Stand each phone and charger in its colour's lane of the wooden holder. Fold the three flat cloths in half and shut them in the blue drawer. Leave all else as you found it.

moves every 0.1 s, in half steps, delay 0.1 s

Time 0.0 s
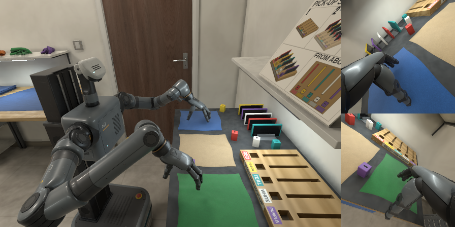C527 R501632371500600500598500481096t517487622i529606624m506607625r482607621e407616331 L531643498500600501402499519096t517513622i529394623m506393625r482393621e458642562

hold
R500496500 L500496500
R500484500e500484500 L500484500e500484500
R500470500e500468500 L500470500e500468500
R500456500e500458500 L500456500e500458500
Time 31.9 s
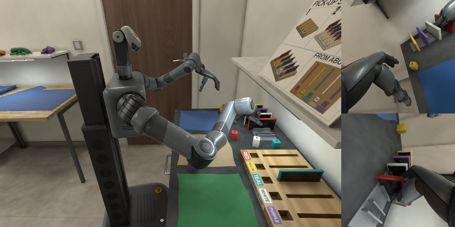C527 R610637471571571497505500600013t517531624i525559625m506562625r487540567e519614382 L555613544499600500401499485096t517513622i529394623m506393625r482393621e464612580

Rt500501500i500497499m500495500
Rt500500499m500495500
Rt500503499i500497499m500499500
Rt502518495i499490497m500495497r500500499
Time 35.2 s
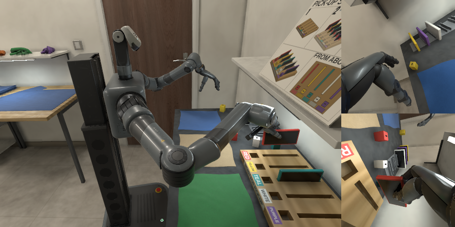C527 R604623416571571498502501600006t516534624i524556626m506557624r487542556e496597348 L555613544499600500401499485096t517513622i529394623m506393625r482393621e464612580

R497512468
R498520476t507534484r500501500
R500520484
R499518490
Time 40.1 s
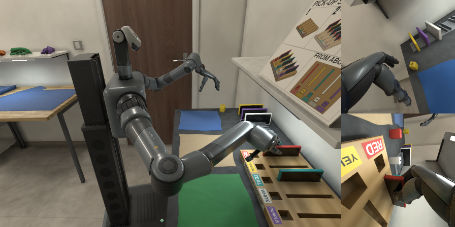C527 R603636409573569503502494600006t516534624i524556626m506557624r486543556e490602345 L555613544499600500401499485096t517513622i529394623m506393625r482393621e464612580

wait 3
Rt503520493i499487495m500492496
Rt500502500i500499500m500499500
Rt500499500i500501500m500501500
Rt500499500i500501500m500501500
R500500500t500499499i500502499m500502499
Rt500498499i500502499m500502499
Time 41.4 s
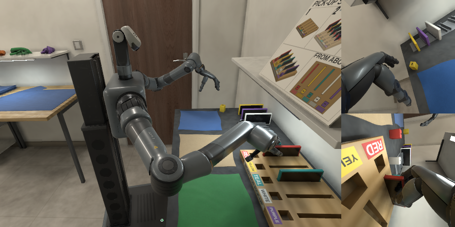C527 R603636409573568503502494600032t517523624i526571625m506570624r487541562e490602345 L555613544499600500401499485096t517513622i529394623m506393625r482393621e464612580

Ri500501500r500500504
Rr500500503
hold
hold
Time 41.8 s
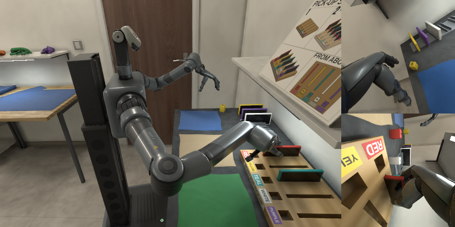C527 R603636409573568503502494600035t517521623i526572625m506573624r487540566e490602345 L555613544499600500401499485096t517513622i529394623m506393625r482393621e464612580

hold
hold
hold
R491492499
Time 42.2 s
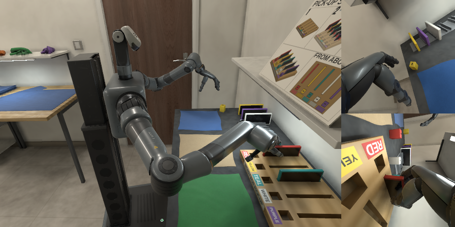C527 R603636409573568503502494600035t517521623i526572625m506573624r487540566e490602345 L555613544499600500401499485096t517513622i529394623m506393625r482393621e464612580

R483484502499500502500
R473472503496502502500
R463464504496502502500
R453454505496502502500
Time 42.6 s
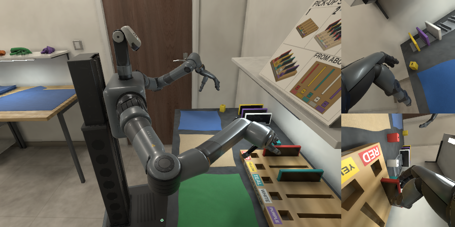C527 R598631409572569501503496600035t517521623i526572625m506573624r487540566e486597342 L555613544499600500401499485096t517513622i529394623m506393625r482393621e464612580

R450450510494502503500
R458456536
R475470567496502502500
R492484586
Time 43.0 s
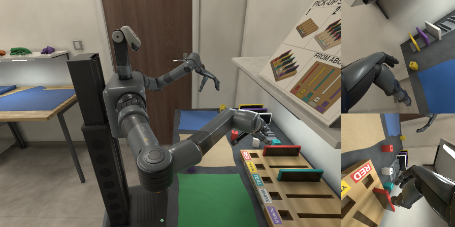C527 R589622416571571497505500600035t517521623i526572625m506573624r487540566e485592341 L554613544499600500401500485096t517513622i529394623m506393625r482393621e465612580

R504496593
R509500593
R508500595
R506500594
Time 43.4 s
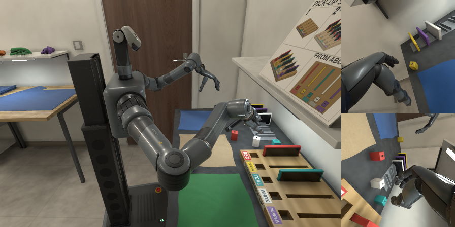C527 R590621436571571496505500600035t517521623i526572625m506573624r487540566e498601350 L555613544499600501401499485096t517513622i529394623m506393625r482393621e465612580

R506500594
R509500593
R509500593502500501500
R507500592
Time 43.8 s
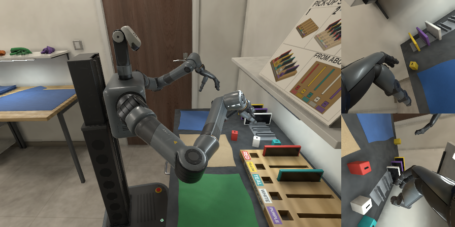C527 R592621456570571496505500600035t517521623i526572625m506573624r487540566e510608363 L555613544499600501401499485096t517513622i529394623m506393625r482393621e464612580

R506500594
R506498586
R505498579
R506500570
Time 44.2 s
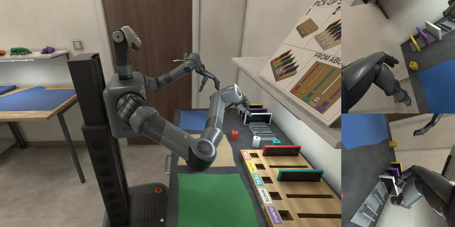C527 R593621475570571496505500600035t517521623i526572625m506573624r487540566e519610378 L555613544499600501401499485096t517513622i529394623m506393625r482393621e465612580

R508504562
R513508549
R518516536
R521520519
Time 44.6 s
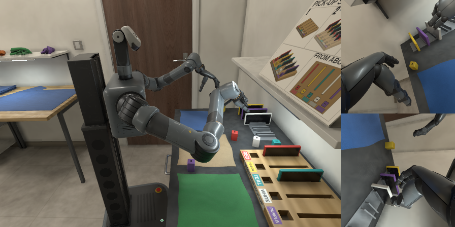C527 R596622485570571496505500600035t517521623i526572625m506573624r487540566e522611387 L555613544499600500401499485096t517513622i529394623m506393625r482393621e464612580

R522520506
R517516498
R513512498
hold
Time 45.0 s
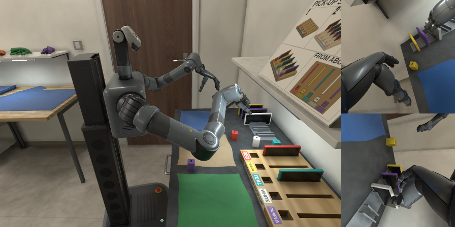C527 R600627487571571496505500600035t517521623i526572625m506573624r487540566e523611390 L555613544499600500401499485096t517513622i529394623m506393625r482393621e464612580

hold
R500500500
hold
R500502500
R504506500
R512512500
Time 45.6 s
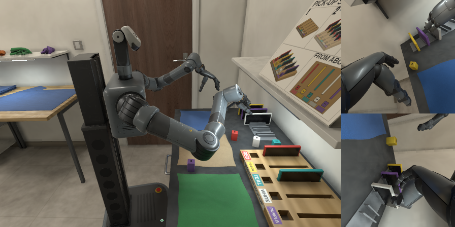C527 R600627487571571497505500600035t517521623i526572625m506573624r487540566e523612390 L555613544499600500401499485096t517513622i529394623m506393625r482393621e464612580

R517518498
R523522497
R525526496
R524524498
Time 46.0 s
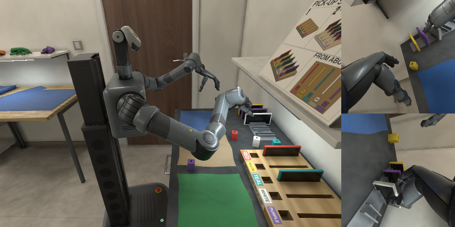C527 R605632486570571496505500600035t517521623i526572625m506573624r487540566e523612392 L555613544499600500401499485096t517513622i529394623m506393625r482393621e464612580

R521520500
R517516498
R513512498
R510510499
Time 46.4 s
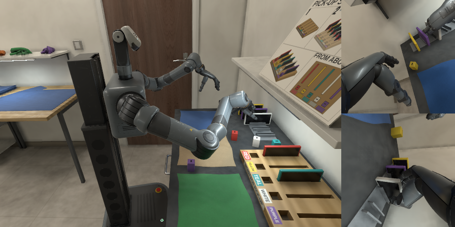C527 R608636486570571497505500600035t517521623i526572625m506573624r487540566e523613393 L555613544499600500401499485096t517513622i529394623m506393625r482393621e464612580

hold
hold
hold
Rt500504500i500495500m500495500
hold
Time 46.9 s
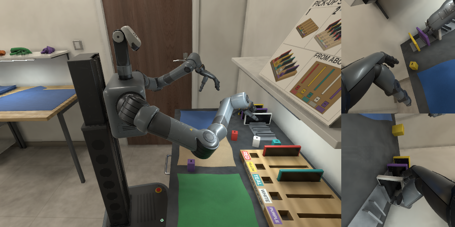C527 R610637486571571497505500600035t517521623i526572625m506573624r487540566e523613394 L555613544499600500401499485096t517513622i529394623m506393625r482393621e464612580

Rt500504500i499495500
Rt500504500i499495500m500495500
Ri499495500m500495500
Rt500503500i499494500
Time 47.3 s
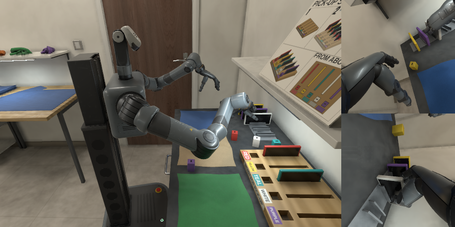C527 R610637486571571497505500600023t517526623i525565625m506566624r487540566e523613394 L555613544499600500401499485096t517513622i529394623m506393625r482393621e464612580

Rt500503500i499494500m500495500
Rt500504500i499494500m500495500
Rt500504500i499494500m500495500
Rt500504500i499494499m500495500
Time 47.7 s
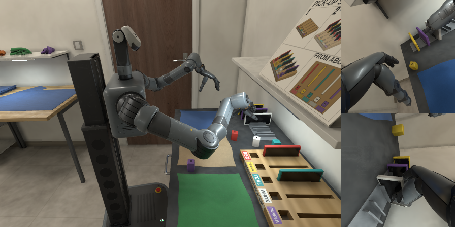C527 R610637486571571497505500600015t517529623i525559625m506561624r487540566e523613394 L555613544499600500401499485096t517513622i529394623m506393625r482393621e464612580

Rt500504500m500495500
Rt500499500i500499499m500495500
Rt500502499i500498499m500500499
Rt501514496i499492497m500495497r500500499
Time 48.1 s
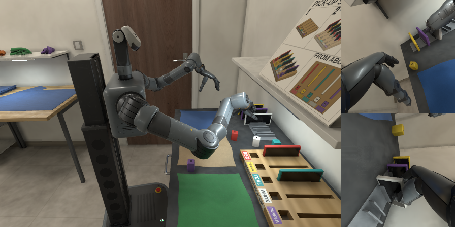C527 R610637486571571497505500600010t517530624i524556625m506556625r487540566e523613394 L555613544499600500401499485096t517513622i529394623m506393625r482393621e464612580

Rt503528490i499487495m500491494r500500497
Rt504534485i499482492m500486492
Rr500500497
Rm500485492r500500497
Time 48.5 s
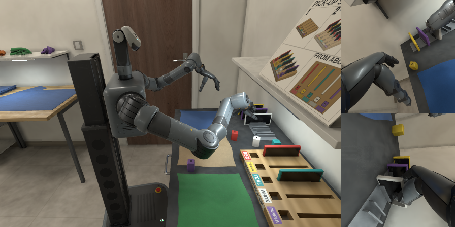C527 R610637486571571497505500600006t516534623i524556625m506556624r487540564e523613394 L555613544499600500401499485096t517513622i529394623m506393625r482393621e464612580

Rt505531486
Rr500500497
hold
R500494500r500500497
R500486500
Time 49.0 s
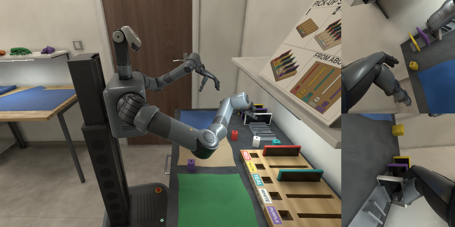C527 R610637486570571497505500600006t516534623i524556625m506556624r487540559e523613394 L555613544499600500401499485096t517513622i529394623m506393625r482393621e464612580

R498474499
R497464498r500501499
R490456494
R479452488
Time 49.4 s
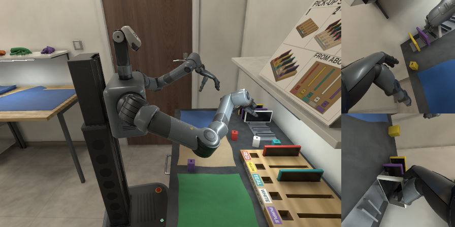C527 R609630486570571497505500600006t517534623i524556625m506556624r487541558e524610393 L555613544499600500401499485096t517513622i529394623m506393625r482393621e464612580

R463454481i498481492r500501499
R449456473
R440456461
R437458450
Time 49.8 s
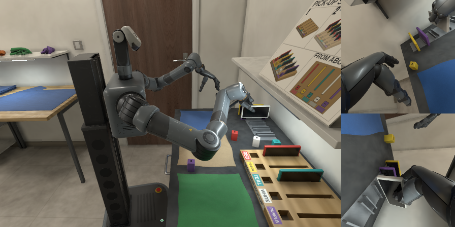C527 R599621480571571497505500600006t517534623i524556625m506556624r487542557e522609384 L555613544499600500401499485096t517513622i529394623m506393625r482393621e464612580

R445464436
R462476422
R478488411500498500500
R489494403
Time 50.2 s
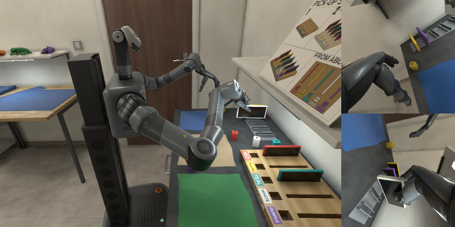C527 R591615464571571497504499600006t517534623i524556625m506556624r487542557e514607369 L555613544499600500401499485096t517513622i529394623m506393625r482393621e464612580

R493498404
R495500405498500499500
R497500406
R497498406
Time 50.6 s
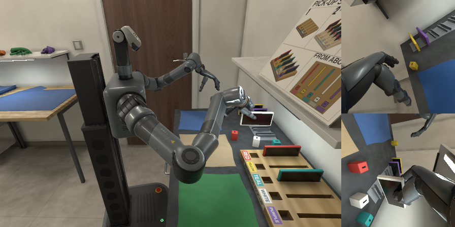C527 R590615443571570497504500600006t517534623i524556625m506556624r487542557e502602354 L555613544499600500401499485096t517513622i529394623m506393625r482393621e464612580

R495498405
R495500405
R495500405
R494498406
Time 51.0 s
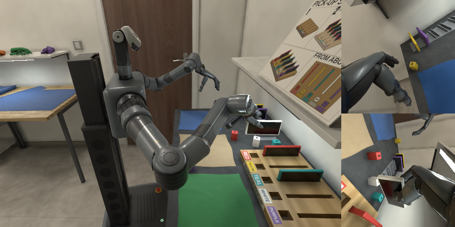C527 R589615425571570498504500600006t517534623i524556625m506556624r487542557e492596345 L555613544499600500401499485096t517513622i529394623m506393625r482393621e464612580

R494498406
R495498405
R498500404
R497500406497498501500
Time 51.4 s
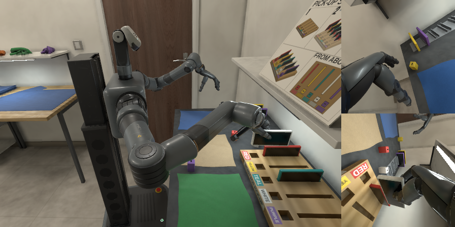C527 R588615402571570498504499600006t517534623i524556625m506556624r487542557e477585338 L555613544499600500401499485096t517513622i529394623m506393625r482393621e464612580

R495500405
R495498405
R495500405
R496500407e480526498
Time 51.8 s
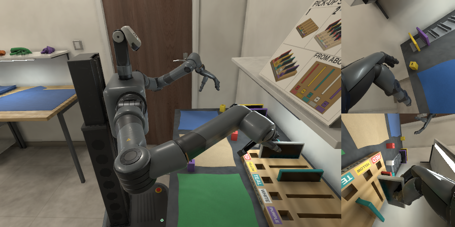C527 R587615382571570498502500600006t517534623i524556625m506556624r487542557e470590336 L555613544499600500401499485096t517513622i529394623m506393625r482393621e464612580

R495500412e487518499
R496498415e493516500
R502504425e499514502
R512512435e508506502
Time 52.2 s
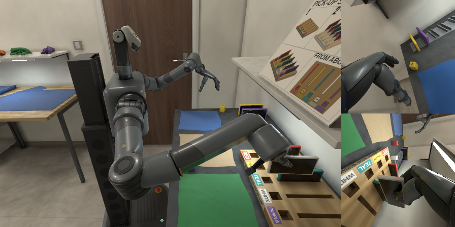C527 R586615364571571498502500600006t517534623i524556625m506556624r487542557e468593336 L555613544499600500401499485096t517513622i529394623m506393625r482393621e464612580

R525520452e525506505
R537526473e534508508
R540528491
R539528497
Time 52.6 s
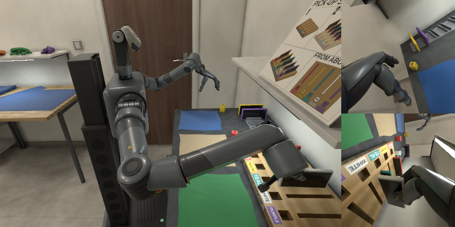C527 R593621357570571498502500600006t517534623i524556625m506556624r487542557e474595338 L555613544499600500401500485096t517513622i529394623m506393625r482393621e465612580

R533524498
R529520498
R522518499
R514518499
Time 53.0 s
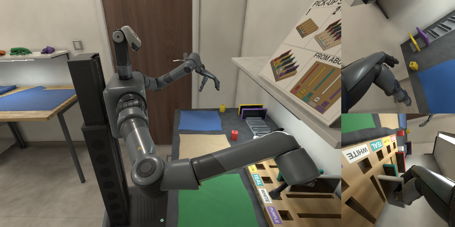C527 R600626357570571498502500600006t517534623i524556625m506556624r487542557e481598340 L555613544499600501401499485096t517513622i529394623m506393625r482393621e464612580

R507516500
R503512499
R500508500
hold
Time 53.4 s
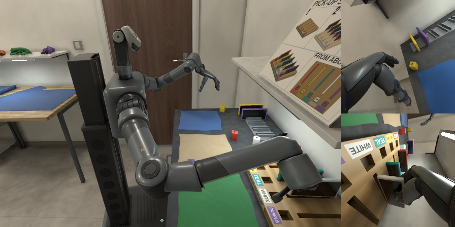C527 R601629357571571498502501600006t517534623i524556625m506556624r487542557e482600341 L555613544499600500401499485096t517513622i529394623m506393625r482393621e464612580

hold
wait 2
R497500501501500498500
Rt506531486m500486493r500501500
R497500501501498498500
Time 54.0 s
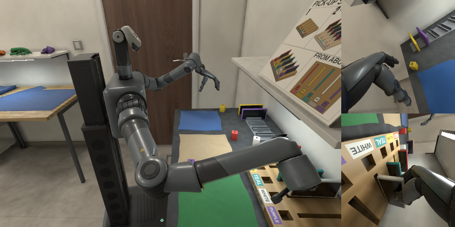C527 R601630357571570498503500600006t517534623i524556625m506556624r487542557e481600341 L555613544499600500401499485096t517513622i529394623m506393625r482393621e464612580

R499500502502498497500
R497502501
R497500501502500497500
R497498501
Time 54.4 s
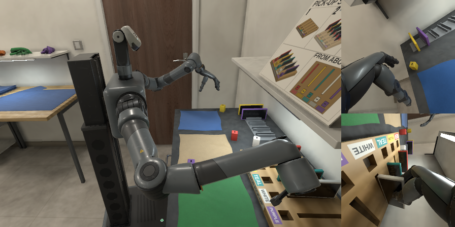C527 R600630357572569500502499600006t517533623i524556625m506555624r486543557e481601341 L555613544499600500401499485096t517513622i529394623m506393625r482393621e464612580

hold
R499500502
R499500502
hold
hold
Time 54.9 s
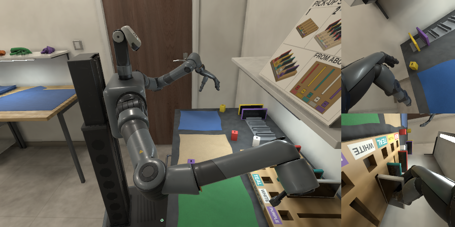C527 R600630357573569500502498600006t517533623i524556625m506555624r486543557e480602341 L555613544499600500401499485096t517513622i529394623m506393625r482393621e464612580

hold
R498500499498498499500
R498502499
R498504499
R500506500
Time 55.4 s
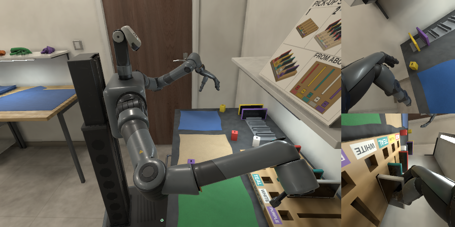C527 R600631357573569500501499600006t517533623i524556625m506555624r486543557e480602341 L555613544499600500401499485096t517513622i529394623m506393625r482393621e464612580

R500508500
R499508502
R497508501
R498506499
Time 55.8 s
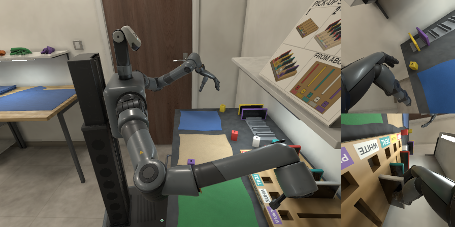C527 R600633357573569500501499600006t517533623i524556625m506555624r486543557e480603341 L555613544499600500401499485096t517513622i529394623m506393625r482393621e464612580

R500506500
R500508500
R500508500
R498508499
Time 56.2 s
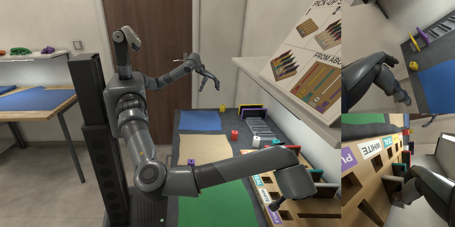C527 R600635357573569500501499600006t517533623i524556625m506555624r486543557e480604342 L555613544499600500401499485096t517513622i529394623m506393625r482393621e464612580

R498508499e498498499
R500508500e498498499
R500506500e498498499
R500508500
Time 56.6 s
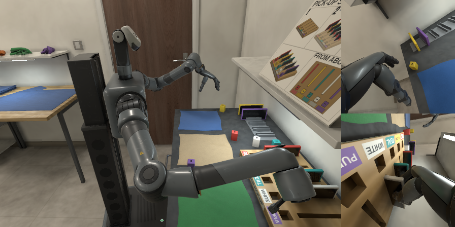C527 R600636357573568500501499600006t517533623i524556625m506555624r486543557e480604342 L554613544499600500401499485096t517513622i529394623m506393625r482393621e464612580

R500498500
Rt505531486i498480491
hold
hold
